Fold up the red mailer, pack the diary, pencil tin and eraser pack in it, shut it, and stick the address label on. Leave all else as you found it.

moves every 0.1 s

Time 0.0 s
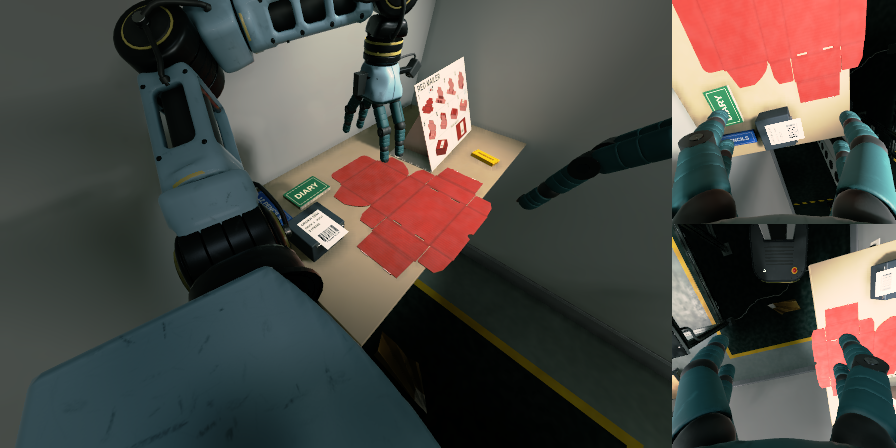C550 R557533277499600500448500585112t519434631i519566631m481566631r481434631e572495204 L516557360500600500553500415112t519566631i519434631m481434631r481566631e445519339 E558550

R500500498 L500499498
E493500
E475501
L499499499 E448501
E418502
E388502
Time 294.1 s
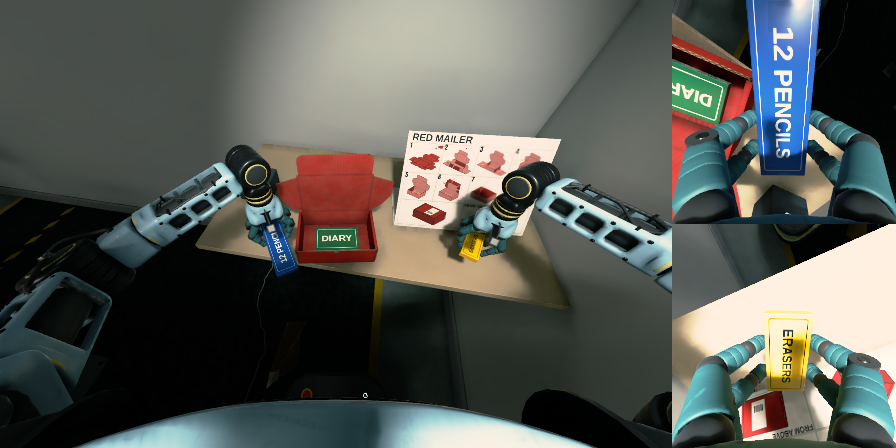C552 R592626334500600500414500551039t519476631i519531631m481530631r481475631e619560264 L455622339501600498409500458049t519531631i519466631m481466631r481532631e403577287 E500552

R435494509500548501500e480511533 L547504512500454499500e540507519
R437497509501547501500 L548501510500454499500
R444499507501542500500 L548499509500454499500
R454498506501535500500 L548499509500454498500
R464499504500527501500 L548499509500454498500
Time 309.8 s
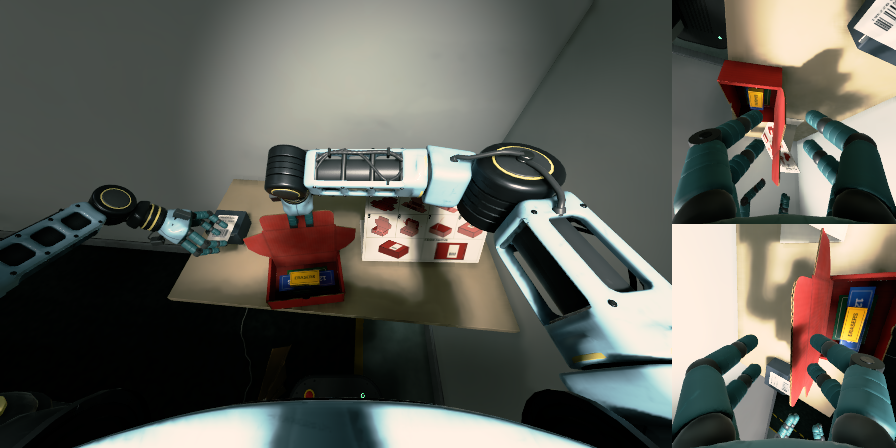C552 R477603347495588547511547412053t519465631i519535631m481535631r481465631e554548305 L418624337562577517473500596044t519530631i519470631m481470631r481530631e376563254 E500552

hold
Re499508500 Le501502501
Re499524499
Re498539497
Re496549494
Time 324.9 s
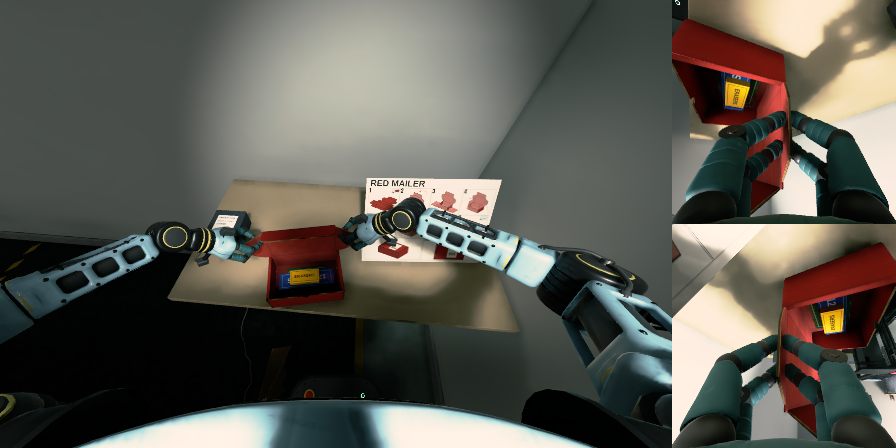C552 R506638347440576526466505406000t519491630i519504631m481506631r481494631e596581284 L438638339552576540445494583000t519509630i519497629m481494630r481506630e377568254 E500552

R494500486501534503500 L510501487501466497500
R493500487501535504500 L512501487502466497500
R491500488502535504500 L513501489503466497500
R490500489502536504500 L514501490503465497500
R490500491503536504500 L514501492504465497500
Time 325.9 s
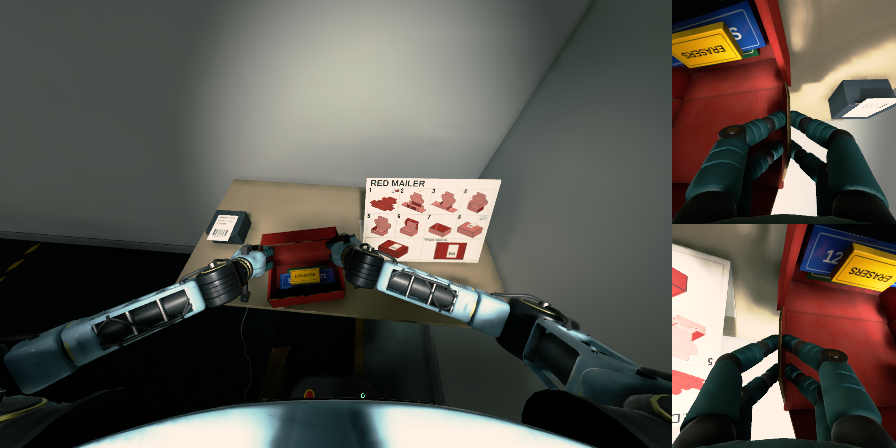C552 R501639340481570569404501472000t519491630i519504630m481505631r481493631e581602273 L445639334502569572400498504000t519509630i519497629m481494630r481507630e384586250 E500552

R489502491507529505500 L513503494508471497500
R494506487513519505500 L509507490514481499500
R498509483519510504500i500466472m500465472r500535473 L506511485519490501500
R500512480523504503500 L504514482522496502500
R501514480524501503500 L504516481524499502500
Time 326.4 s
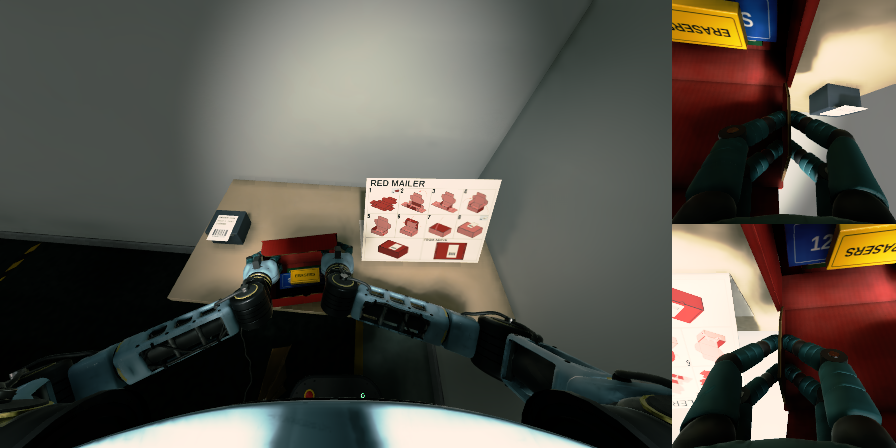C552 R499641337497558581400497498000t519491630i519504630m481505631r481493631e573608267 L448641331483558580402502478000t519509630i519497629m481494630r481506630e393598246 E500552

R501515481524500503500 L503517482524500503500
R501517483524499503500 L503518483524500503500e511512485
R501518484524499503500 L503519484524500503500e514513489
R500515486520499502500 L503517486520500502500
R499509490514499501500 L502511490513501501500
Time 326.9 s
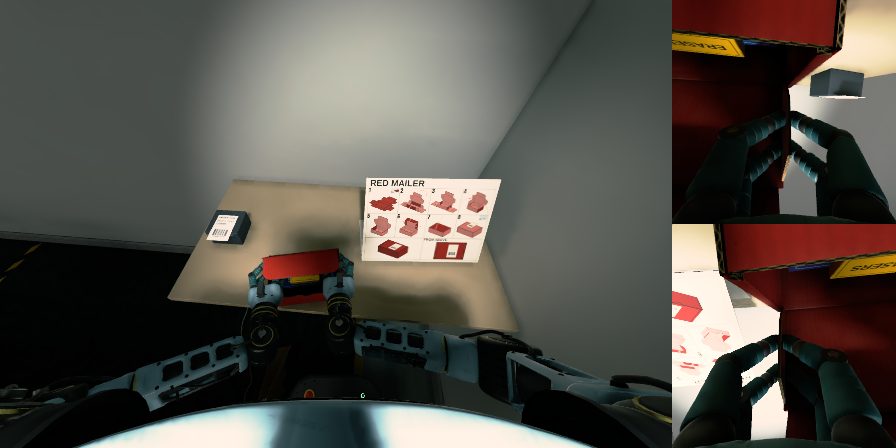C552 R499647331496527596400494497000t519491630i519504630m481505630r481493631e573611261 L449647325481526595402505479000t519509630i519497629m481494630r481506630e397602240 E500552

R499504494 L502506494
hold
hold
R499499499500500500500
Rt500518490i500473481m500472480r500528482
R500498499500498498500t500506497i500490495m500489495r500510495
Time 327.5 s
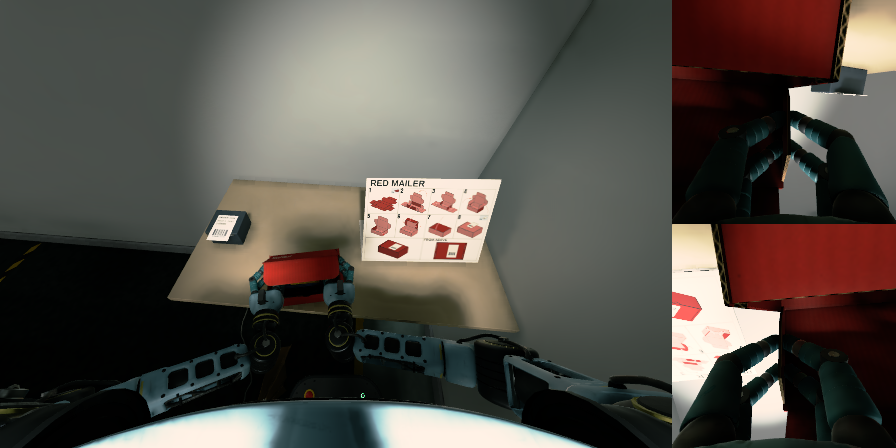C552 R499649329495521598400494496000t519491630i519504630m481505630r481492631e572611260 L449648324482521596402506480000t519509630i519497629m481494630r481507630e398603240 E500552

R501498499500495496500t500499500i500501500m500501500r500499500
R502498499501493495500t500497500i500503500m500503500r500497500
R503498498501493494500t500496500i500505500m500505500r500496500
R505497490501494495500t500483500i500521500m500519500r500484499
R505495481t500472499i500527500m500526500r500473498e515497498
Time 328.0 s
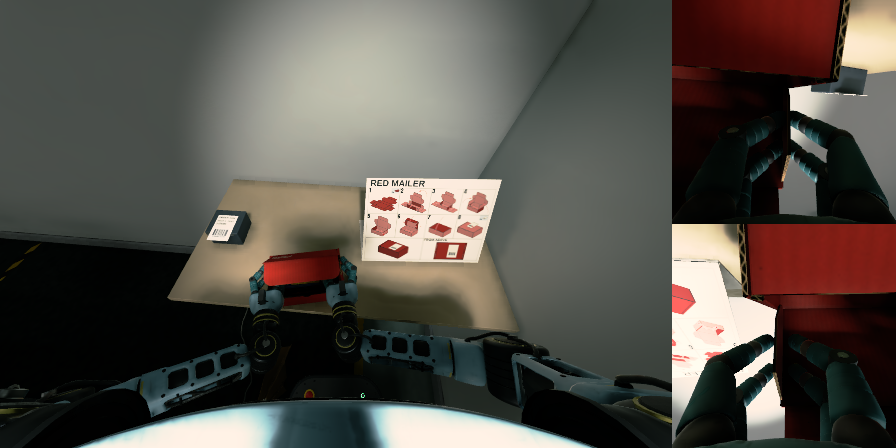C552 R500648329489521597401499489013t519482631i519512631m481512631r481484631e576610260 L449648324482521596402506480000t519509630i519497629m481494630r481506630e398603240 E500552

R507494473500497498500t500478499r500478499
R510494471500497497500t500492500r500489500
R527495482497492491500t500502501i500505500m500505500r500498500 Lt500478487i500530476r500465472
R545496495493487483500
R556493506489482477500r500501500
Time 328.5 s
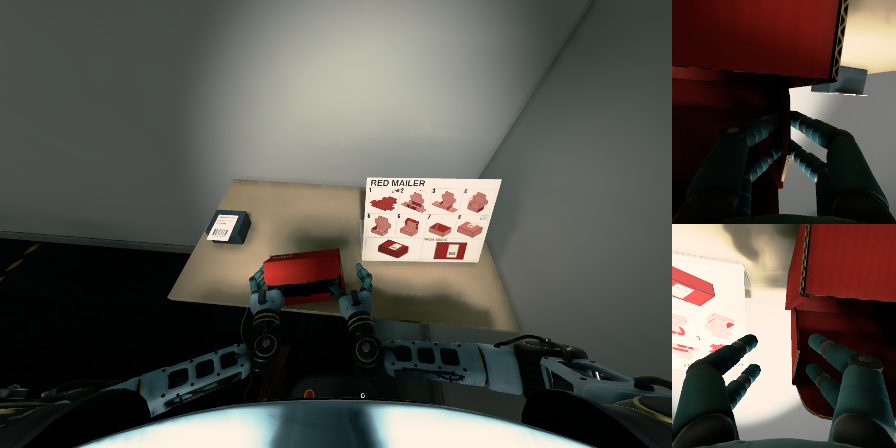C552 R509646321481527594403511478052t519465631i519534631m481533631r481465631e588606259 L449648324482521596402506480000t519509630i519497629m481494630r481506630e399603240 E500552

R556488510487478473500e568445510
R540477510486476470500e555443516
R521466509485475468500e539445523
R505458507484474467500
R495455506484474467500
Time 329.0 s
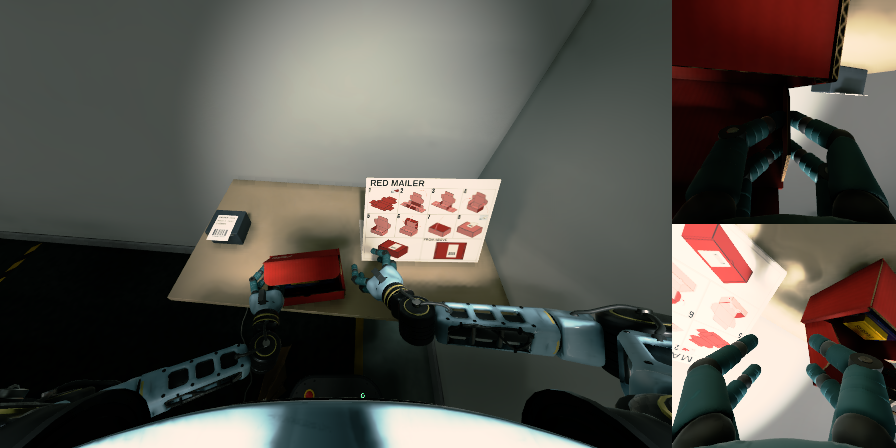C552 R521636325470555578427539444052t519466631i519534631m481534631r481466631e608586265 L449648324482521596402506480000t519509630i519497629m481494630r481506630e398603240 E500552

R487456504484473467500
R479459502483473467500
R464467499483474468500
R449475496484475469500
R436483494485476471500
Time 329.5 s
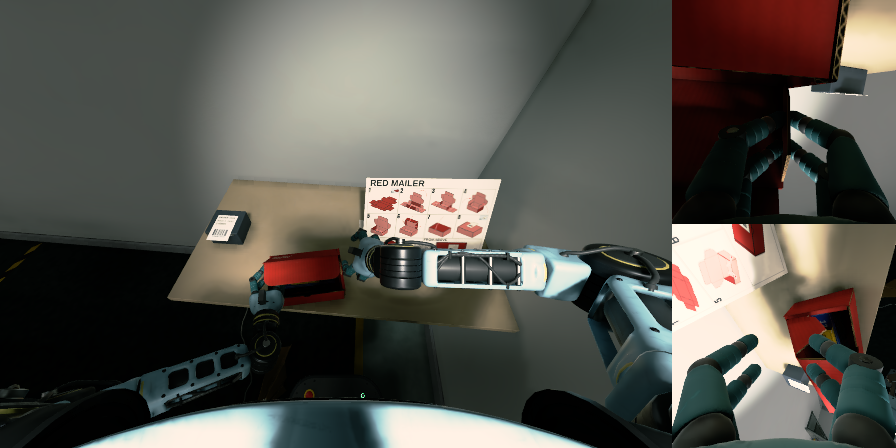C552 R509624325477581554470547417052t519466631i519534631m481534631r481466631e600574284 L449648323482521596402506480000t519509630i519497629m481494630r481506630e398603240 E500552

R430488493486478472500
R428492492487479474500
R430496492488481476500
R439505492491485482500
R451513492494490489500
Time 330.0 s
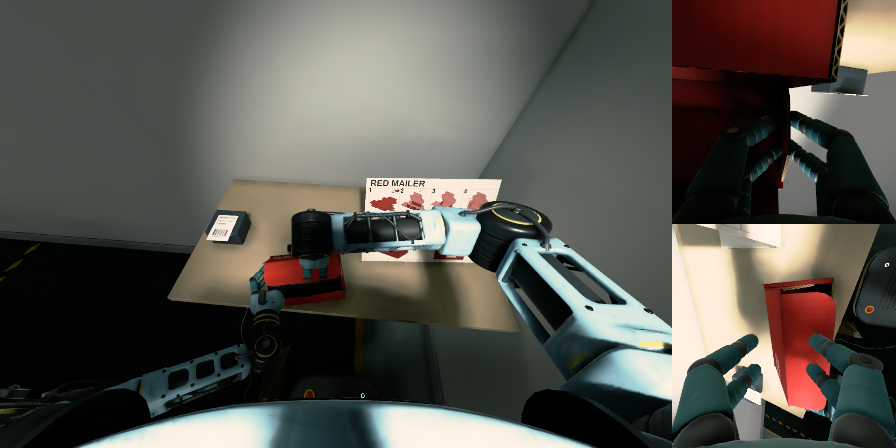C552 R483623322495593535508535407052t519466631i519534631m481534631r481466631e565570301 L449648323482521596402506480000t519509630i519497629m481494630r481506630e399603239 E500552

R465518494
R476517495
R486512497
R493507498
hold
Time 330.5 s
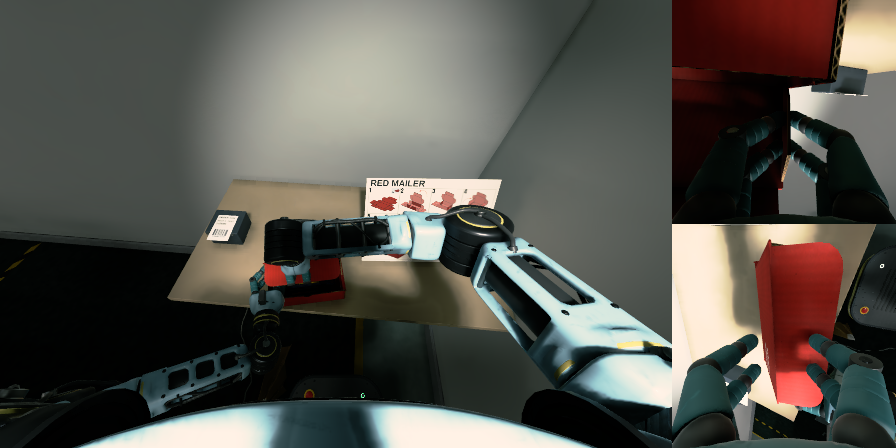C552 R475629321496594533511534407052t519466631i519534631m481534631r481466631e553572301 L449648323482521596402506480000t519509630i519497629m481494630r481506630e399603239 E500552

hold
hold
L499500499500502502500t500483491i500524484m500528481r500472481
L498500499499504504500t500494498i500509496m500510495r500490495
L497500499499506505500t500501500i500499500m500499500r500501500
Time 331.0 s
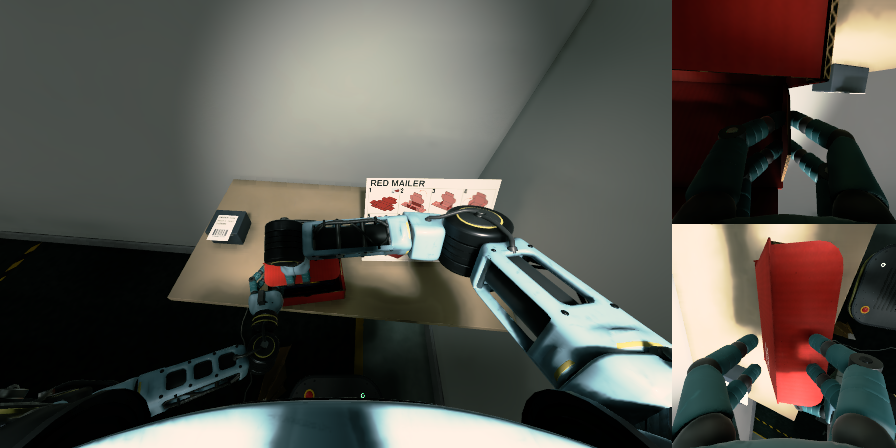C552 R475629321496594534511534407052t519466631i519534631m481534631r481466631e553572301 L449648323484520597402504483000t519510630i519496630m481493630r481507630e398602240 E500552

L497500497499507505500t500503500i500497500m500497500r500503500
L498498489500506504500t500505500i500496500m500496500r500505500
L500496480500504503500t500513500i500483500m500485500r500516500
L501494472500503503500t500510501i500481500m500484500r500513501
L498493469499502501500i500486500m500490500
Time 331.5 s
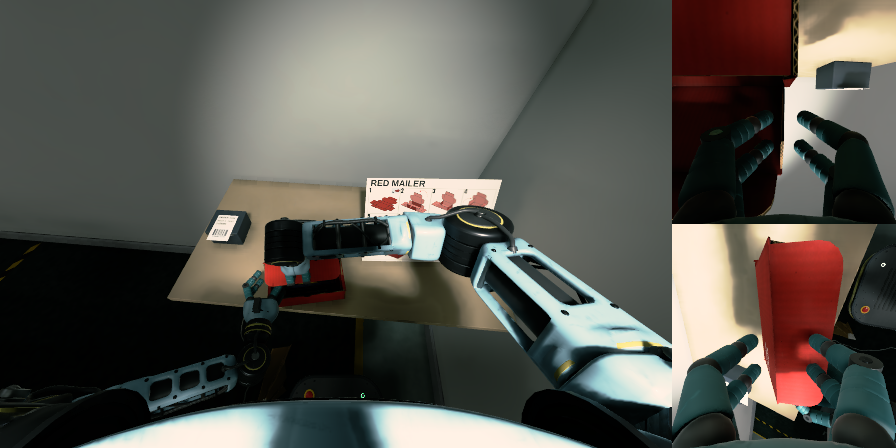C552 R475629321496594533511534407052t519466631i519534631m481534631r481466631e553572301 L449647317489521597401499489027t519522631i519478631m481478631r481521631e394599237 E500552

L476494476494497493500i500495500
Ri500501500 L453495486488492482500t500501500r500502500
L440496499483486473500i500501501
L442497510479482468500m500502500
L457497520477481465500
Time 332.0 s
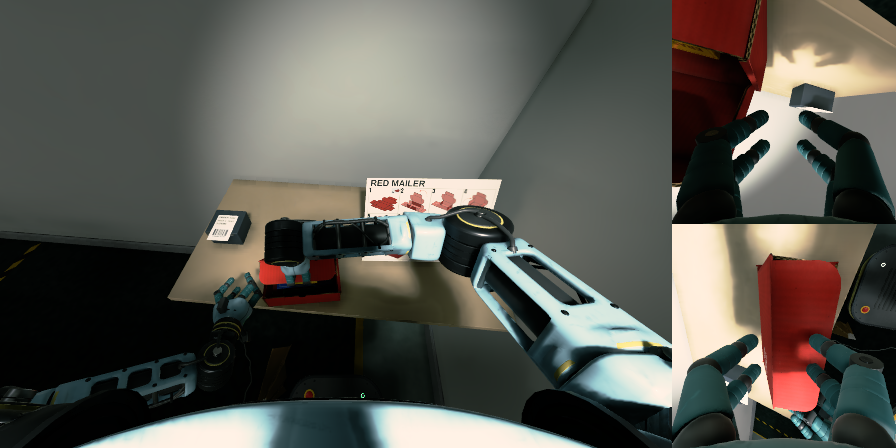C552 R475629321496594534511534407052t519466631i519534631m481534631r481466631e553572301 L432647314486539591405519477031t519523631i519476631m481476631r481523631e382585236 E500552

L472496527476480463500i500501500
L483495532476480463500
L488495534475480462500
L490496535475480462500
L490497536475480462500
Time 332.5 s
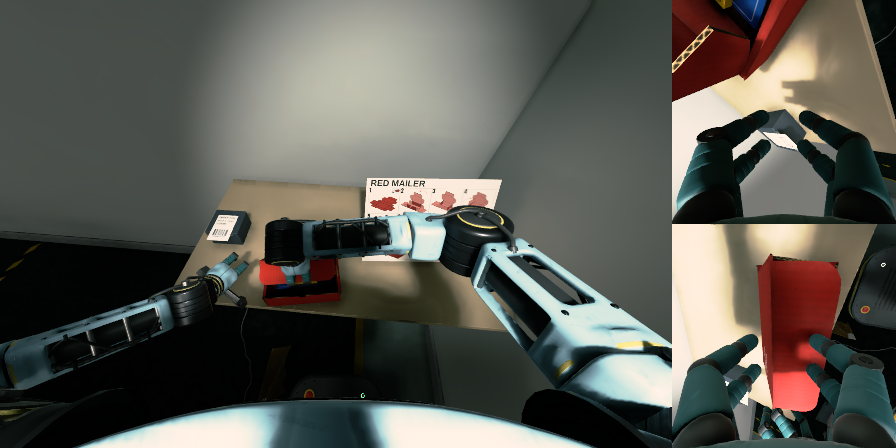C552 R475629321496594534511534407052t519466631i519534631m481534631r481466631e553572301 L423647327494575566438549439030t519523631i519477631m481477631r481523631e376573242 E500552

L494499539476481462500
L498502545476481462500
L507509554476481462500e521526539
L516515562476481462500
L527521567477481463500
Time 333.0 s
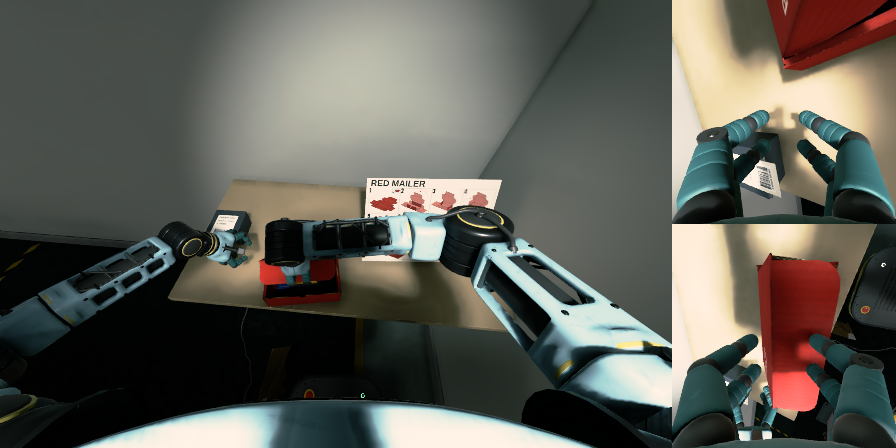C552 R475629321496594534511534407052t519466631i519534631m481534631r481466631e554572301 L423650344519588543479547414030t519523631i519477631m481477631r481523631e382579254 E500552

L536525566479483465500
L550528555483486471500
L562531541487490479500
L573532525492494488500
Ri500499500 L577532513
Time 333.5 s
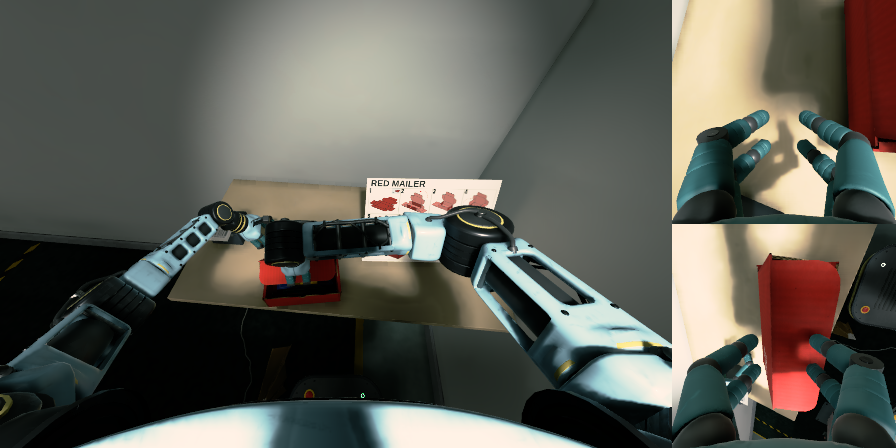C552 R475629320496594534511534407052t519466631i519534631m481534631r481466631e554572300 L444662366547584529511526404030t519523631i519477631m481477631r481523631e406591276 E500552

L572529505
L563525501
L550520500
L538515499
L524509499
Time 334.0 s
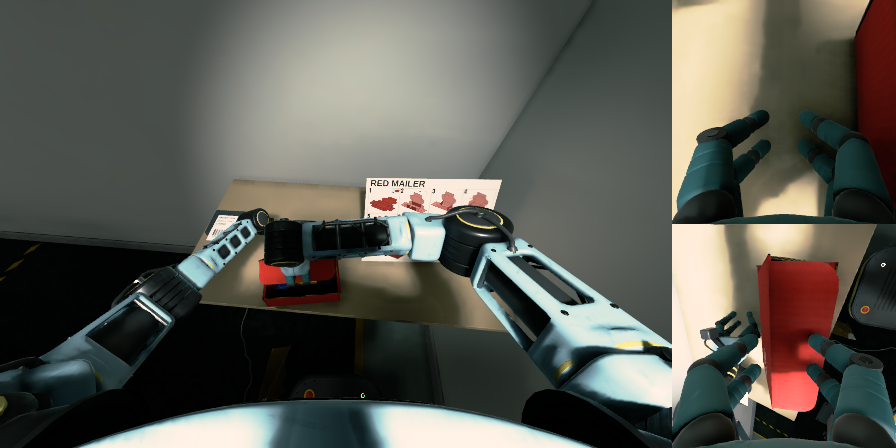C552 R475629320496594534511534407052t519466631i519533631m481534631r481466631e553572300 L466671368547584528512526404030t519523631i519477631m481477631r481523631e423595283 E500552

Ri500501500
R501500499
L502500498
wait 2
L502499496
R501501499501500500500 L502499494
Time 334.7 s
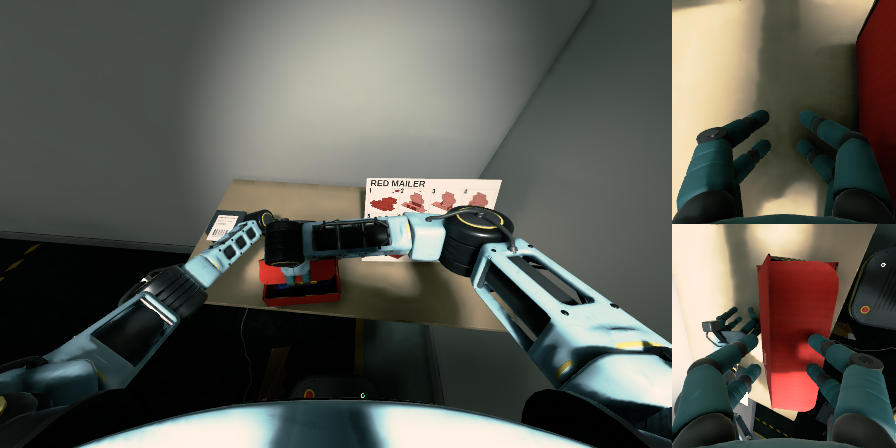C552 R475629320496594534511534407051t519466631i519533631m481534631r481466631e553572300 L468672368547584528512526404030t519523631i519477631m481477631r481523631e425595284 E500552

R501506497502500500500i500502500 L502499492
R501513496503500500500 L501499492
R501519495 L502499492
R502522496502500500500 L502499492
R501523497i500502501
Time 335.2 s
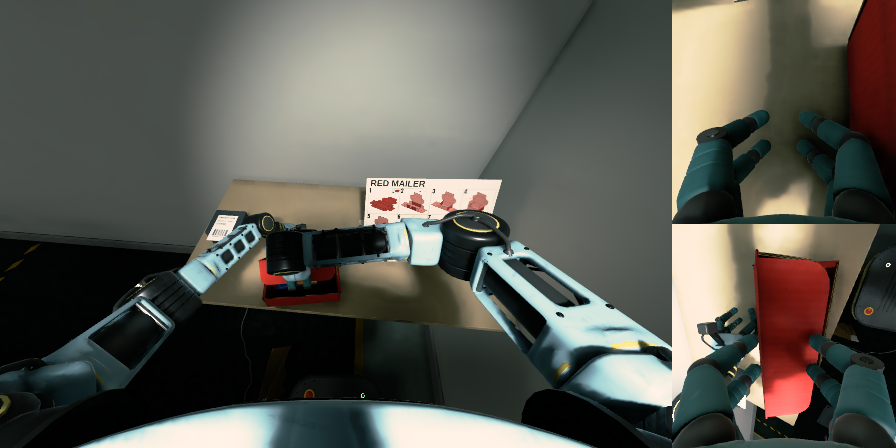C552 R475634320496593536511536407052t519466631i519534631m481534631r481465631e553574300 L468672365546584528512526404030t519523631i519477631m481477631r481523631e423596281 E500552

R501523499499500500500 L501499496
R501523502496500500500
R501522505493500500500r500501500
R501522507491500499500i500499500
R500522509490500499500
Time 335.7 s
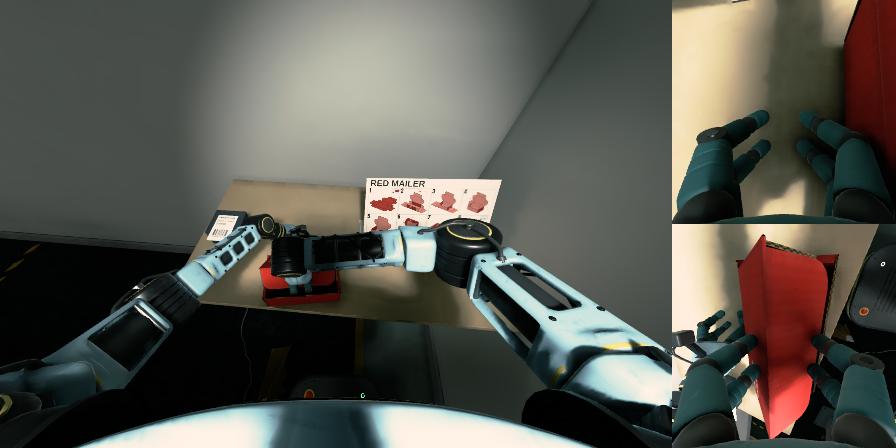C552 R475642320496595532511532406055t519465631i519536632m481534631r481465631e552577298 L468672365547584528512526404030t519523631i519477631m481477631r481523631e422597281 E500552

R500522509489500499500i500498500r500502501
R500523508490500499500t500503499i500495499m500495499r500505500
R501523505492500500500t500507499i500490499m500489499r500510499
R501523501495500500500
R502521497t500504500i500490499m500489499
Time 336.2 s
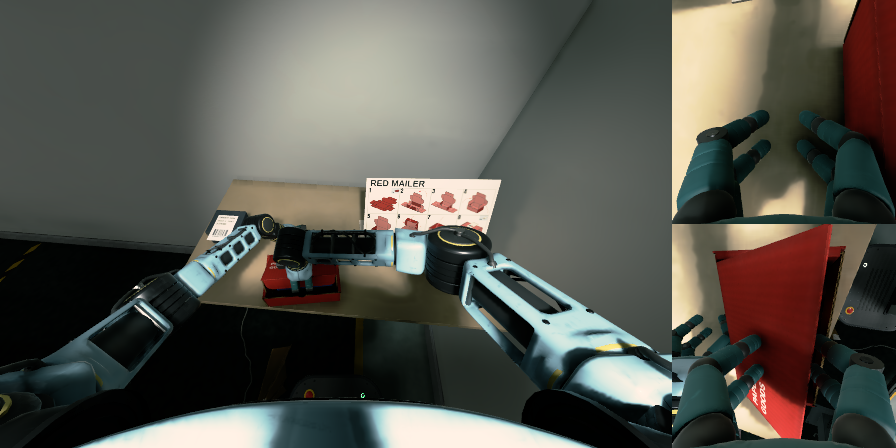C552 R474651323498598519512519403048t519471630i519535631m481533631r481470630e548580297 L468672365547584528512526404030t519523631i519477631m481477631r481523631e422597281 E500552

R502518495500500500500i500493499m500492499r500503500
R502514493
R502512491t500499501i500495499m500494499r500501501
R503511490t500498501i500497499m500496499r500500501
R503510489497500499500i500499500m500498500r500500501
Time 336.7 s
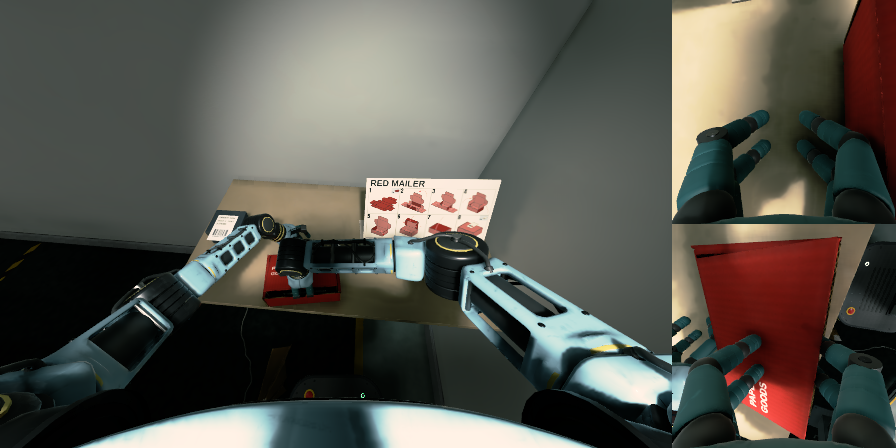C552 R475656320497598521512521403049t519468631i519534631m481532631r481468630e549583295 L468672365547584528512526404030t519523631i519477631m481477631r481523631e422597281 E500552

R503509489495500499500t500499500m500499499r500501500
R503510489494500499500i500499500m500498500r500502500
R502512491493500499500t500504500i500497500m500496500r500505500
R502513493494500500500t500509499i500490498m500490498r500512499
R502511496495500500500t500513498i500485497m500484497r500519497
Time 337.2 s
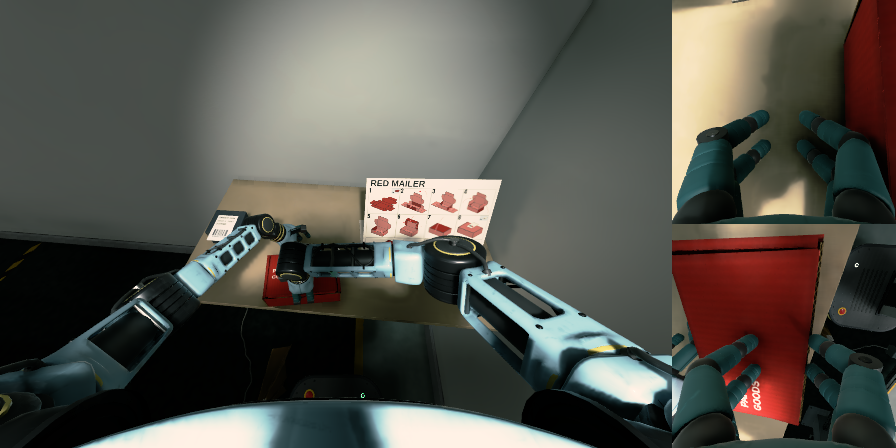C552 R475659317498599515512515402048t519467631i519531630m481530631r481467631e548584294 L468672365547584528512526404030t519523631i519477631m481477631r481523631e422597281 E500552

Rt500507499i500492499m500491498r500511498
Rt500500501i500499501m500499500r500503500
Rt500499500i500498500m500499500r500501500
Rt500504500i500496500m500496500r500503500
Rt500503501i500498501m500498501r500502501
Rt500502501i500499502m500499501r500500501
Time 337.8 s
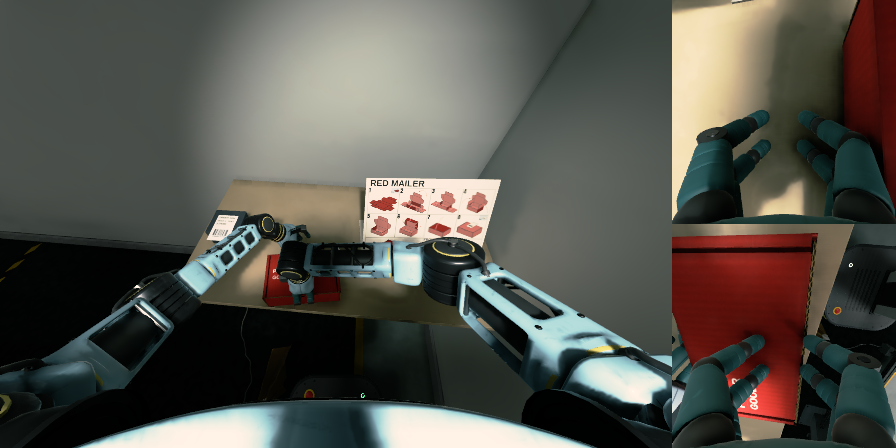C552 R475659317498599512512512401039t519473631i519528629m481526630r481475630e548584295 L468672365547584528511526404030t519522631i519477631m481477631r481523631e422597282 E500552

Ri500500502m500500501r500499501 Lt500501501
R501497501t500501500i500500501 L497493502t500498500i500504499m500503499r500496499
R503482502t500499500i500500501m500501501r500497501 L490481505t500492498i500513497m500512497r500488497e486493502
R512467507500501500500t500497500i500501500m500503500r500495500 L480467506t500486495i500521492m500520493r500479492
R528457513499502500500i500501500m500504500r500495500e531480514 L469455502t500501501i500498501m500498501r500502501
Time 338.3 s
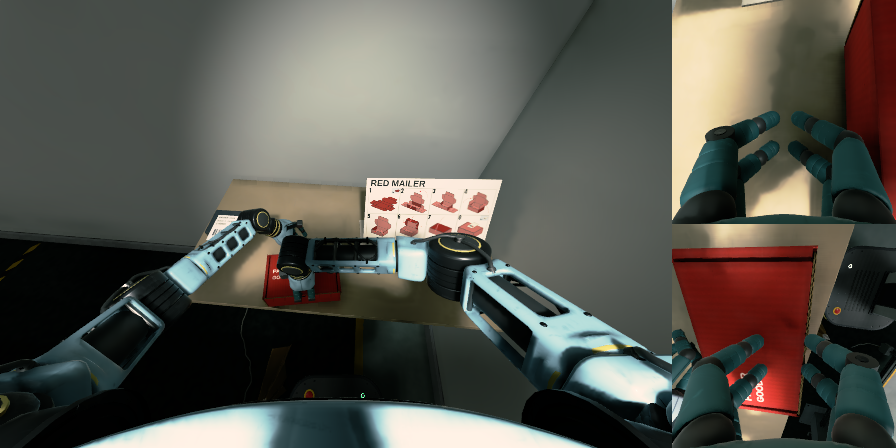C552 R477654317498599512511512401042t519471631i519530631m481528631r481472631e550583294 L465666366546584528512526404006t519513628i519491627m481490627r481509627e419595281 E500552

R545459519498503500500r500497500e544479513 L461448496t500506502
R557464524497504500500e551479510 L456445493
R564470528496505500500 L455445495505499502500
R566473530496505499500 L456448500512497505500
R567474531496505499500 L460454507521495509500
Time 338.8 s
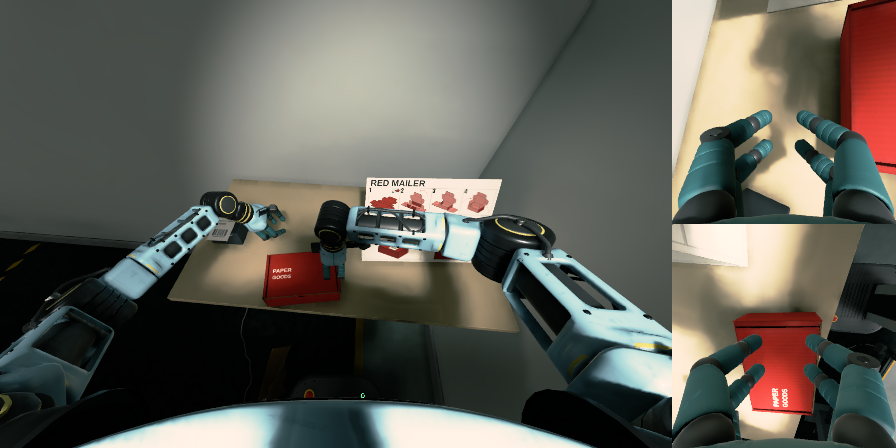C552 R499640327499600508506508400044t519470631i519530631m481531631r481470631e569575298 L447645365543583535513533407025t519521631i519480631m481479631r481520631e401589275 E500552

R567474530496505499500 L466462513528494513500
R567474530496505499500 L472470516533493515500
R567475530496505499500 L477473519536492516500
R563476528496504500500 L479475519537492517500
R557479525497504500500 L480475520537492517500
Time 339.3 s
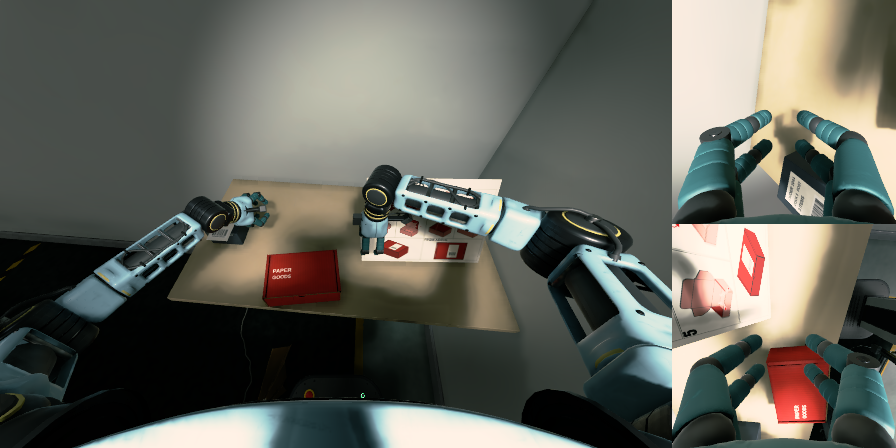C552 R522631339500600503500503400044t519470631i519530631m481531631r481470631e586568295 L436634372523569569511569428025t519521631i519479631m481479631r481521631e392587265 E500552

R547483520497503500500 L480484520537492516500
R536486516498503499500 L481498520535493515500
R525490510 L484517514528494513500
R514494506 L489533507518496509500
L494540501
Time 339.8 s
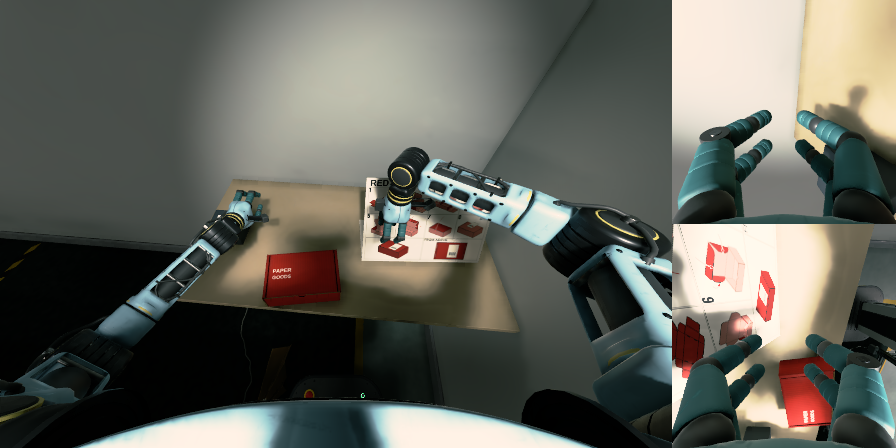C552 R536626345500600500497500400044t519470631i519530631m481531631r481470631e592565293 L428635381506536593499593464025t519521631i519479631m481479631r481521631e400600258 E500552

R502499500 L498538498
L500529497
L501518497
hold
hold
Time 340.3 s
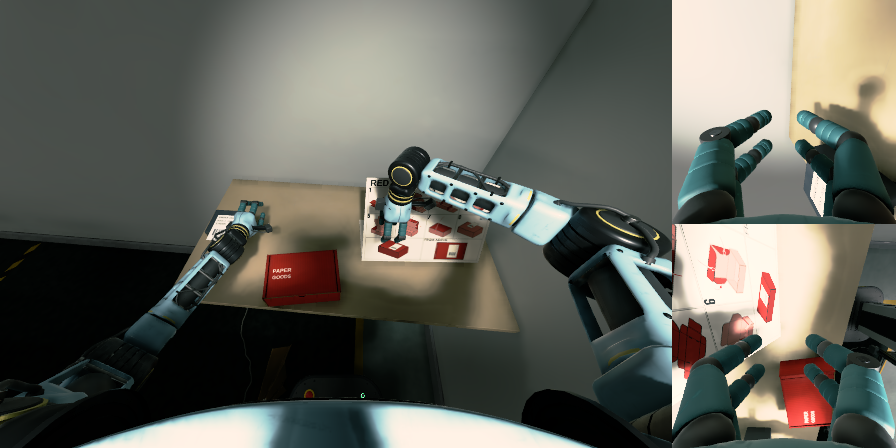C552 R536626345500600500496500400044t519470631i519530631m481531631r481470631e592565293 L428644380505534594498594466025t519521631i519479631m481479631r481521631e408606256 E500552

L500500499
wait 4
L499498499
R499499499
hold
hold
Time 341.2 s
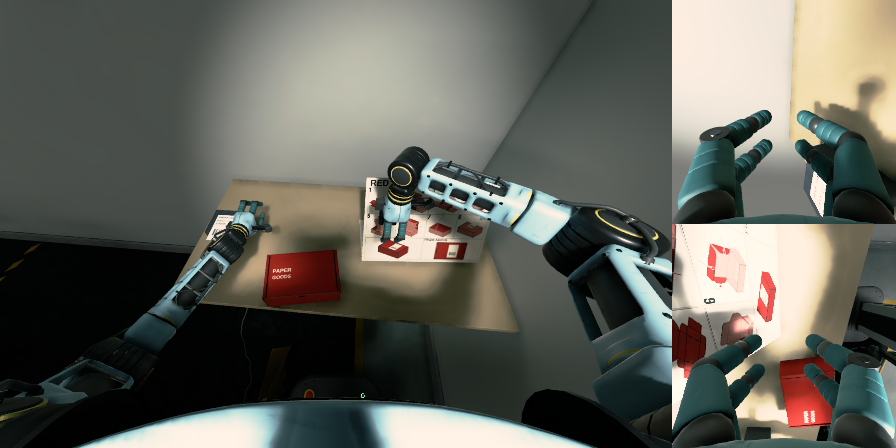C552 R536626345500600500496500400044t519470631i519530631m481531631r481470631e592565293 L428644380505534594498594466025t519521631i519479631m481479631r481521631e408606256 E500552

hold
hold
B496502503
B486509512
R500499497 B473518524
B462525533
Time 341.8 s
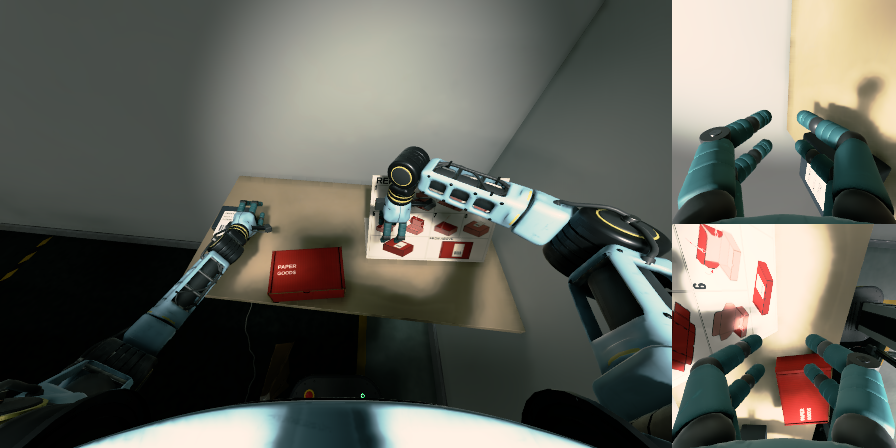C552 R535627344500600500496500400044t519470631i519530631m481531631r481470631e588565290 L427644379504535594498594465025t519521631i519479631m481479631r481521631e404605250 E500552

B458527536
L497499496 B462524533
B474518523
B488508511
hold
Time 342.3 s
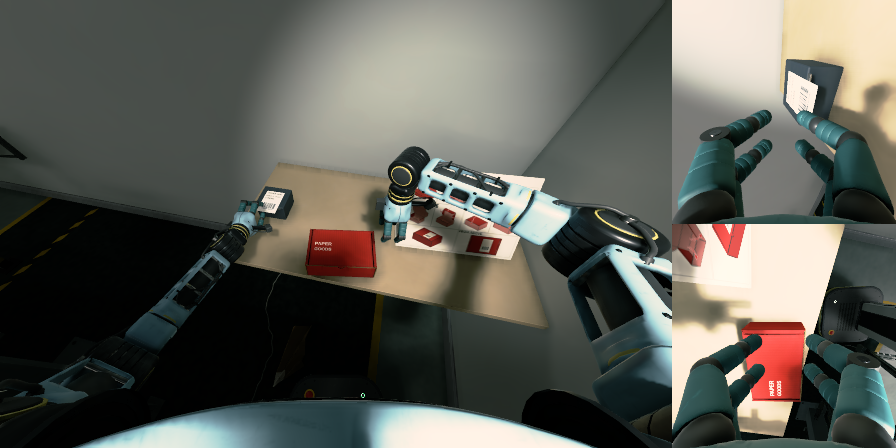C551 R537625347501600501496501400044t519470631i519530631m481531631r481470631e595565296 L429644382505534594499594466025t519521631i519479631m481479631r481521631e411606260 E500552

hold
hold
hold
hold
hold
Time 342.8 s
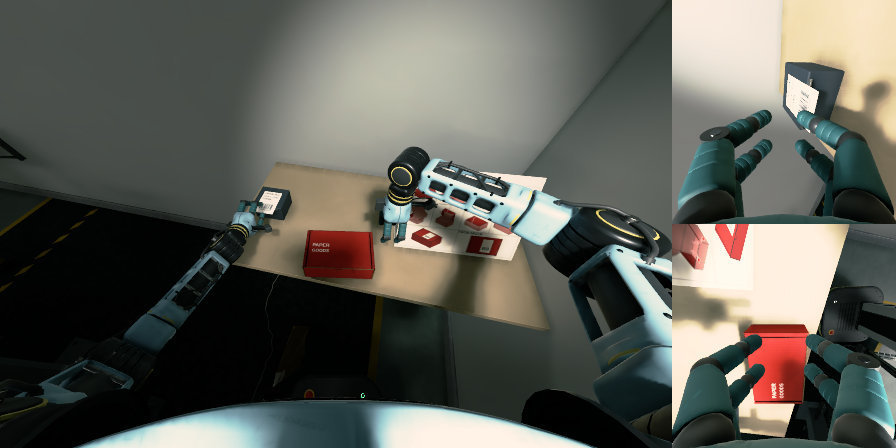C552 R536626345500600501496501400044t519470631i519530631m481531631r481470631e593565293 L428644380505534594498594466025t519521631i519479631m481479631r481521631e409606256 E500552

hold
hold
hold
hold
hold
